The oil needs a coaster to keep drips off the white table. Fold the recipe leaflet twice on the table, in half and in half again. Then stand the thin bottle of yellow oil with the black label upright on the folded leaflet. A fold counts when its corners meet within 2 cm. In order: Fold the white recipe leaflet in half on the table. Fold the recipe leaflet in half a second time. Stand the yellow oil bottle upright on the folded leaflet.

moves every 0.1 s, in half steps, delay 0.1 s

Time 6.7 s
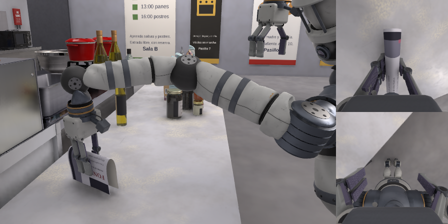C516 R577518473500600500580500560120e633490495 L448585427507599511555487583028e511525430

L529502509517498488490
L529500509517498488490
L527502507519496488491
L529504507520496486491
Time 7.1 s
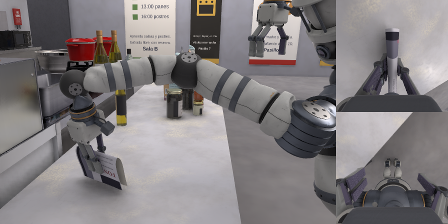C516 R577518473500600500580500560120e633490495 L454586429514596523552473581018e512523429

L525510500520496486491
L515518489516498487500
L501526478512498493494
L490530473
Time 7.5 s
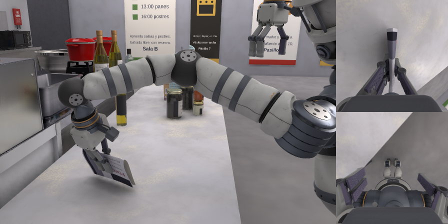C516 R577518473500600500580500560120e633490495 L458587429521591535547460578008e510522426

L485530471502500499495
L483530471
L487522478
L493512488
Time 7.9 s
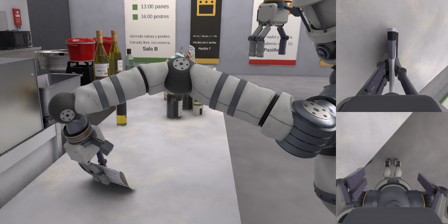C516 R577518473500600500580500560120e633490495 L456593424523590538546456577006e506526420

hold
hold
hold
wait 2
L500500500500500500540
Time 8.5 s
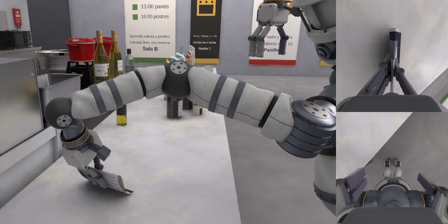C516 R577518473500600500580500560120e633490495 L455594422522590538546456577001e505527419

L500500500500500500540
L500500500500500500540
L500500500500500500540
L500500500500500500540
L500500500500500500540
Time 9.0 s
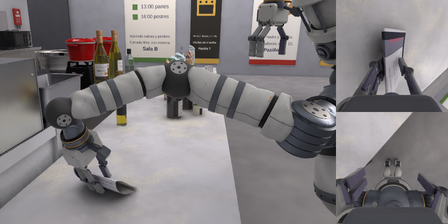C516 R577518473500600500580500560120e633490495 L455594422522590538546456577042e505527419

L500500500500500500537
hold
hold
hold
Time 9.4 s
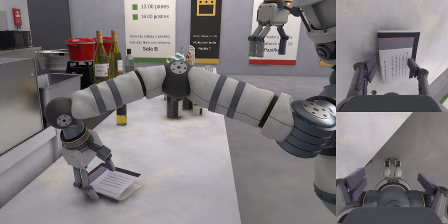C516 R577518473500600500580500560120e633490495 L455594422522590538547456577078e505527419

L497498495498500501500
L488486481490504506500
L479474468483514512500e501498502
L484468475476538523500e514490526
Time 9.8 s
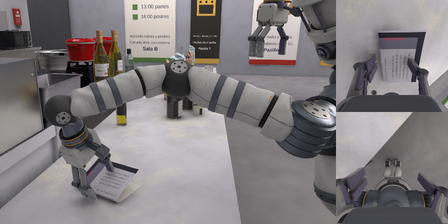C516 R576518473500600500580500560120e633490495 L454593420521592534549460578078e505527419

L494470490474564529500e531482549
L503478505480584530500e532478553
L507486506487594526500e532480545
L504494507493596519500e527486533
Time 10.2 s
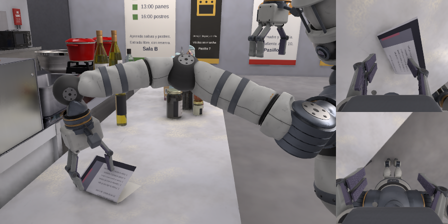C516 R577518473500600500580500560120e633490495 L452588418513598514582481554078e509524425

L504496507496598517500
L504498509496598516500
L504496507496596516500
L505496505496588516500e529478524
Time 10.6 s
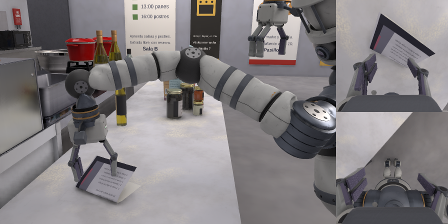C516 R577518473500600500580500560120e633490495 L453587419507600504600493494078e514520431

L503496505497576514500
L503498505498554508500
L501500502497532503500
hold
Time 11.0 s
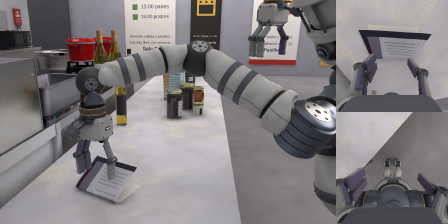C516 R577518473500600500580500560120e633490495 L454586420501600501587500451078e518517434

hold
L498504500500500500500
L492530490500504500500
L488558483500508500500
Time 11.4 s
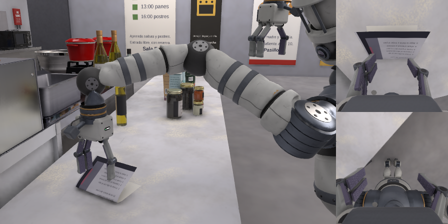C516 R577518473500600500580500560120e633490495 L454587420500600500585500448078e519516434

L491566485e478532497
L497554495e487526503
L501536502e496518507
L501528502e500512506
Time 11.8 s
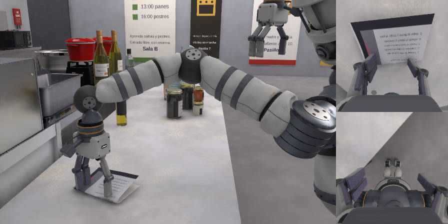C516 R576518473500600500580500560120e633490495 L452598418501600500584499445078e515521433

L500516500
L500506500
hold
hold
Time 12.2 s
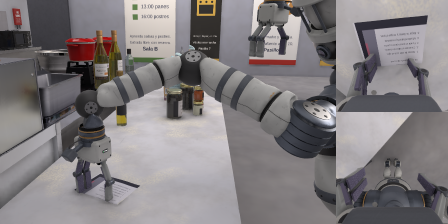C516 R577518473500600500580500560120e633490495 L452600418500600500584500445078e515523434

L504488507500498500500
L512472517500494500500
L520476536500490500500
L528494544500486500500
L520518536500488500500
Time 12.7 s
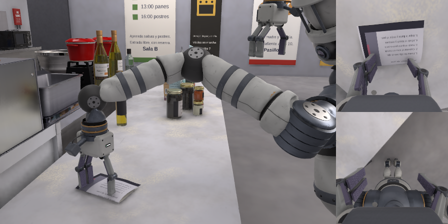C516 R577518473500600500580500560120e633490495 L454597421500600500585500448078e518520436

L509526515
L501520502
hold
L500504500
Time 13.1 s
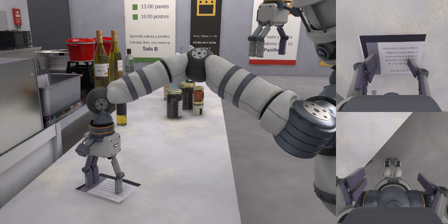C516 R576518473500600500580500560120e633490495 L457600426500600500588500453078e520521439

L500504500
hold
L500504500500500500490
L500504500500500500490
L500504500500500500490
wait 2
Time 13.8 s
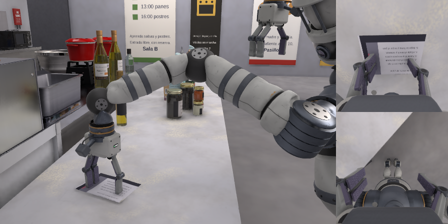C516 R577518473500600500580500560120e633490495 L457600426500600500588500453078e520521439

L500504500500500500490
L500506500500500500490
L498506500500500500490
L498506500500500500490
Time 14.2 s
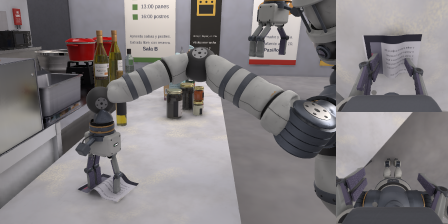C516 R577518473500600500580500560120e633490495 L457599426500600500588500453059e520521439

L498506500500500500490
L500506500500500500491
hold
L500504500
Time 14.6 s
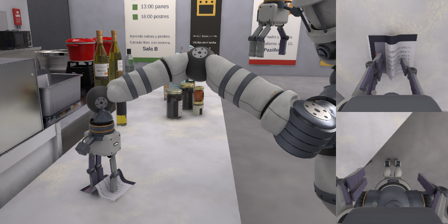C516 R577518473500600500580500560120e633490495 L457599426500600500588500453041e520521439

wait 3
L500496500500500500490
L500484500500500500490
L500466500500500500490
L498452500501500502500
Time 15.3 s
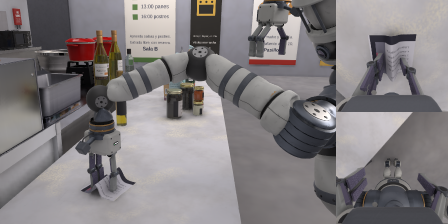C516 R576518473500600500580500560120e633490495 L457598426500600500588500453041e520520439

L495452505504496509500
L489462510508490518490
L486476513510486525490e533478517
L486488515512486528490e534482519
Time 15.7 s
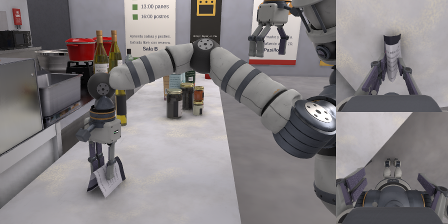C516 R577518473500600500580500560120e633490495 L456590427494600502589506455025e524515438

L487496511508488525490e529486516
L489500510507488522493e524488512
L490500508507488520494
L491502510509488523500
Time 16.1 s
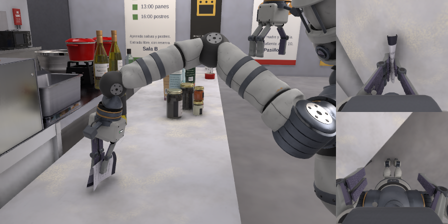C516 R577518473500600500580500560120e633490495 L454588429477597507590524464005e529512441

L488502514510488525500
L490506516511486530500
L499512514511484530500
L511520507510486527500
